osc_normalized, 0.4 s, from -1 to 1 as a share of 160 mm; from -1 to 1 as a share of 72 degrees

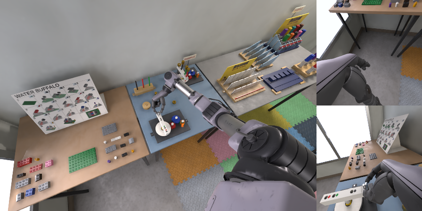R 430 -360 114, -47 53 -71, 80 60 -9, 7, tips 15 31 124, 22 63 125, 5 44 66, -11 40 58, -27 38 54. L 77 288 52, -41 -34 -84, -86 -17 49, 96, tips 15 12 123, 26 -105 124, 5 -106 125, -16 -106 122, -40 -102 103. Base. Head -53 60. Camera 200 -53 856, 30 -40 -87, -80 -60 0

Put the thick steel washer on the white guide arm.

[0.002, 0.002, 0.051, -0.026, -0.029, 0.000, 1.00, 0.000, 0.000, 0.000, 0.000, 0.000, 0.000, 0.000, 0.000, -0.009, 0.000, 0.002, -0.008, -0.001, 0.002, -0.006, 0.000, 0.000, 0.000, 0.000, 0.000, 0.000, -1.00, 0.000, 0.000, 0.000, 0.000, 0.000, 0.000, 0.000, 0.000, 0.000, 0.000, 0.000, 0.000, 0.000, 0.000, 0.000, 0.000, 0.000, 0.000, 0.000, 0.000]
